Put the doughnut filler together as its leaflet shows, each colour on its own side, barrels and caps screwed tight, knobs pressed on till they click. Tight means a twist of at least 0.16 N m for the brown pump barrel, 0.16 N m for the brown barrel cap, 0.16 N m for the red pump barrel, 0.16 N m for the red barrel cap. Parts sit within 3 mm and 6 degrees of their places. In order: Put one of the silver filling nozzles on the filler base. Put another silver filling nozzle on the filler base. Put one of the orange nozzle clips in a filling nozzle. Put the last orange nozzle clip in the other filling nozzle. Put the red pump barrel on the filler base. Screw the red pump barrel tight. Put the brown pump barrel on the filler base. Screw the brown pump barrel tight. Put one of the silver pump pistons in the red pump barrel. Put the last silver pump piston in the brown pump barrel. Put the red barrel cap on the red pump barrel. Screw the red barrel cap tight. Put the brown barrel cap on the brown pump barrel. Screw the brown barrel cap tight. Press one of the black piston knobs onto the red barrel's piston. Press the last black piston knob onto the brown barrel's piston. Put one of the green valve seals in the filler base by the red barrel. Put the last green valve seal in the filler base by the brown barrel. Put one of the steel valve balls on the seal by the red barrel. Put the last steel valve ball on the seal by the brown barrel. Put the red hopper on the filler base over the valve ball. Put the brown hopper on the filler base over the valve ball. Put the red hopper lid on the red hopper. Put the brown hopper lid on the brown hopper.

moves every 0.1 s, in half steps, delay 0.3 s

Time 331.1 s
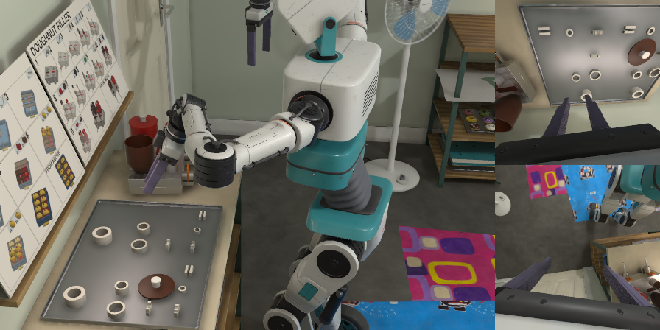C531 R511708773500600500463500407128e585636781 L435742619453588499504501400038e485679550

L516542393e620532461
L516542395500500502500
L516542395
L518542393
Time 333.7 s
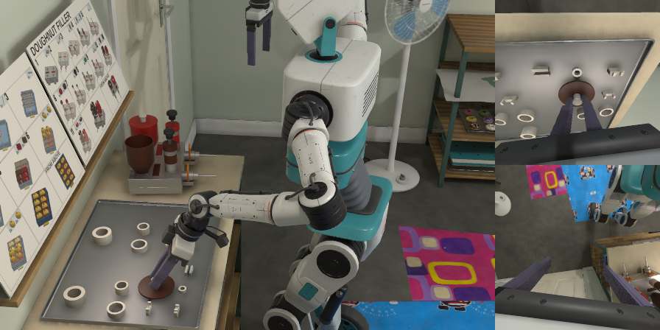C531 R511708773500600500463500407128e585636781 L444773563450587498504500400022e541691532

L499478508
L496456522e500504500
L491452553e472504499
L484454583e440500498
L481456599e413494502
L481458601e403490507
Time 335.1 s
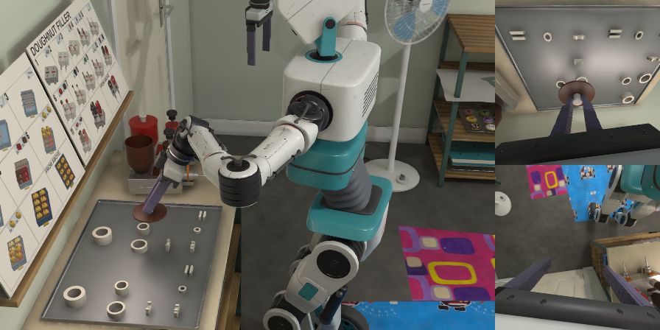C531 R511708773500600500463500407128e585636781 L435747611450587498504500400022e498684541

L483456601
L480460603
L478466604e449464598
L476472604502502502500
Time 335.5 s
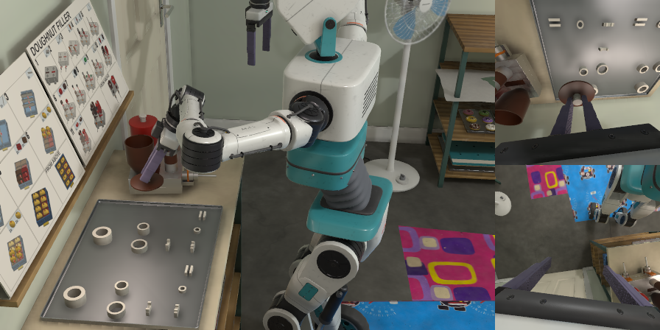C531 R511708773500600500463500407128e585636781 L431737633450587497505500400022e477674558

L474478604
L472486604
L471492602
L473498594e487496593
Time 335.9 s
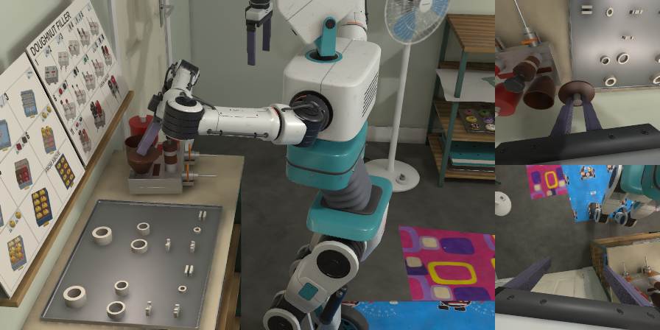C531 R511708773500600500463500407128e585636781 L426730656450587498504500400022e465667580

L479500570e496494570
L486500543
L492500519
hold
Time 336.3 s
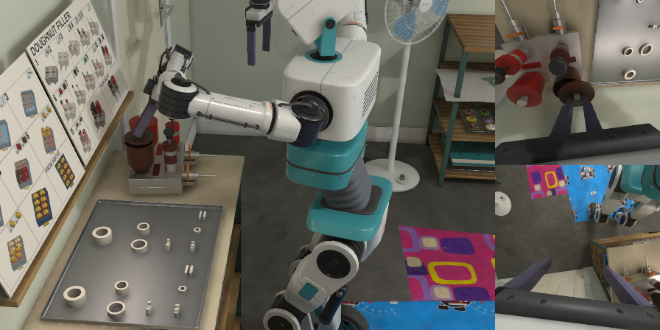C531 R511708773500600500463500407128e585636781 L420728678450587498504500400022e460665603

hold
hold
hold
L500506500
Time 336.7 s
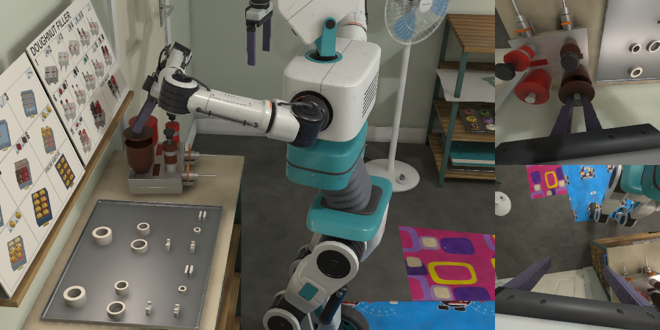C531 R511708773500600500463500407128e585636781 L419728682449586499504501400022e460665609

L500510500
L498512500
L500510500
L500510500
L500510500
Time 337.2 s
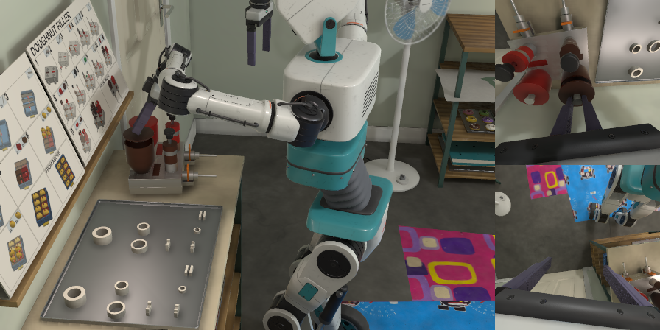C531 R511708773500600500463500407128e585636781 L419730682449586498504500400022e460666608

L500510500
L500510500
L500512500
L500512500
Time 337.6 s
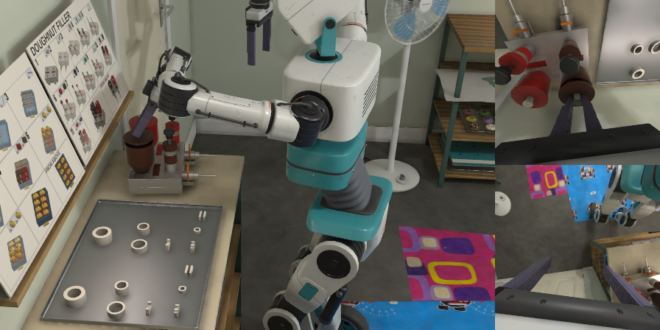C531 R511708773500600500463500407128e585636781 L418732682449586498504500400022e460667609

L500510500
L500508500
hold
hold
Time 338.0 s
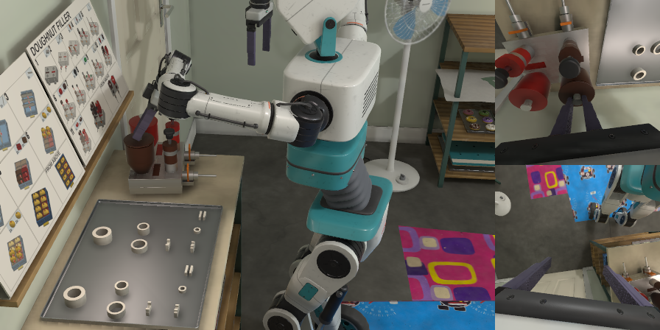C531 R511708773500600500463500407128e585636781 L418735682450586499504501400022e459668609

L500502500500500500516
hold
hold
L500500500
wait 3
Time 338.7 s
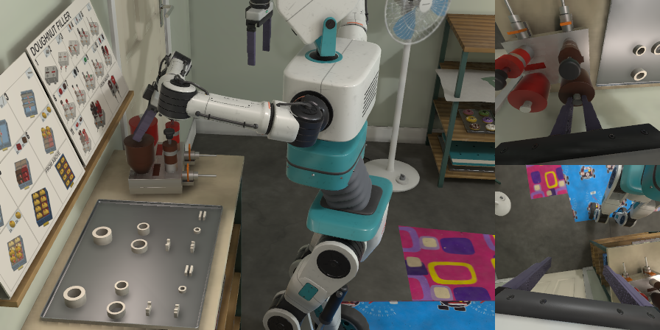C531 R511708773500600500463500407128e585636781 L418735682449586498504500400027e459669609

hold
L500476496500498500518
L507454491
L529452469
L552462442e511470441
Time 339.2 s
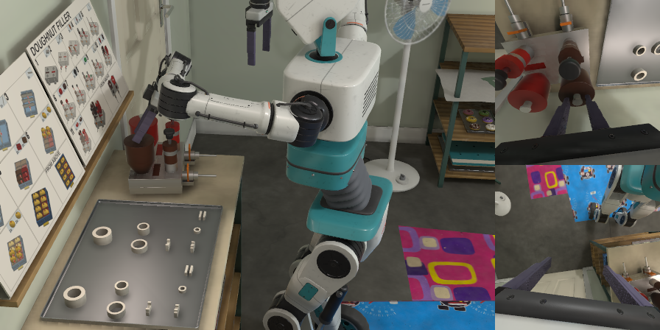C531 R511708773500600500463500407128e585636781 L418733682449586498504500400056e460668608

L563468429
L565470426
L563472429
L556476435
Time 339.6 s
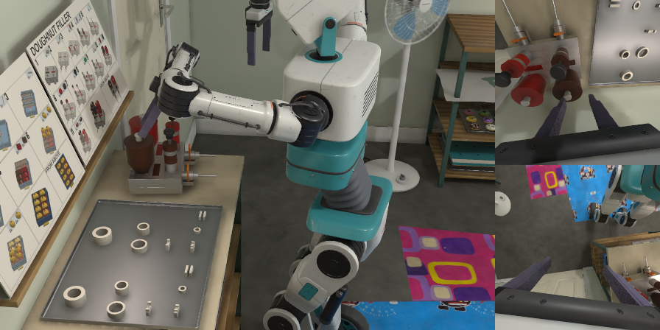C531 R511708773500600500463500407128e585636781 L426725673449586498504501400056e461663601

L543482450
L527488468
L513496485
hold
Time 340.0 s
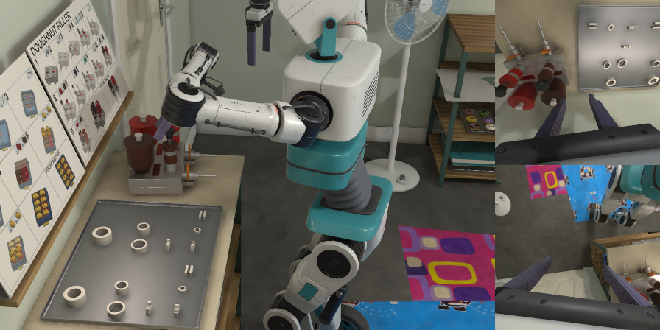C531 R511708773500600500463500407128e585636781 L440718657449586499504501400056e466661583

hold
hold
hold
hold
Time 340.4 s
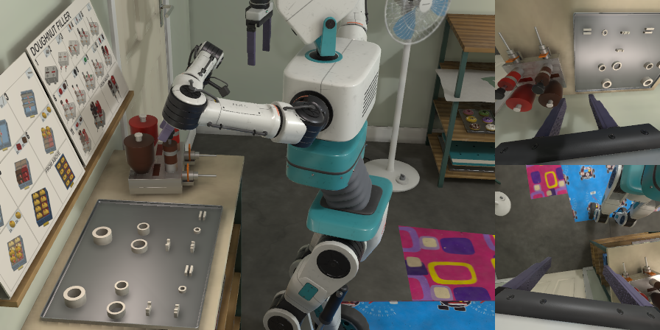C531 R511708773500600500463500407128e585636781 L442718655449586498505501400056e467660582

hold
hold
hold
hold
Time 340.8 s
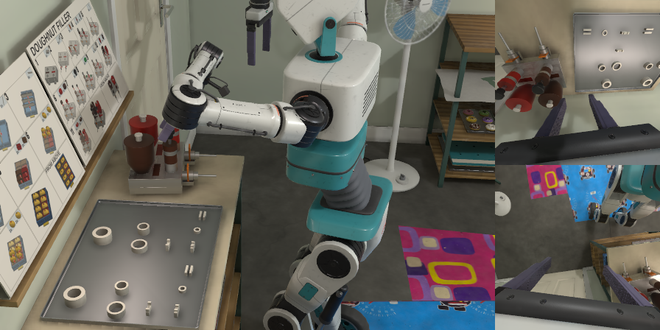C531 R511708773500600500463500407128e585636781 L442718655450586498505500400056e467660582

hold
hold
hold
hold
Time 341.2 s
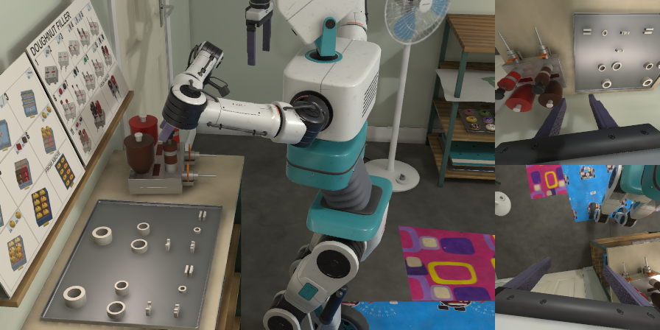C531 R511708773500600500463500407128e585636781 L442718655450586498505500400056e467660582

done
